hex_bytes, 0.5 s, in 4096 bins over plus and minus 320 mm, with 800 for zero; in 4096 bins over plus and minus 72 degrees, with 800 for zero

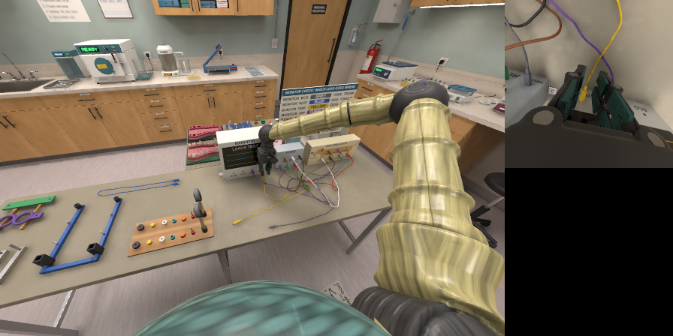R 67 626 678, -1 100 5, -97 0 -25, 23. Base. Head -16 42. Camera 1515, 0 67 74, 100 0 0

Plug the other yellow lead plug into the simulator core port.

9B18F472B7EF80B56D7C7800800800800800
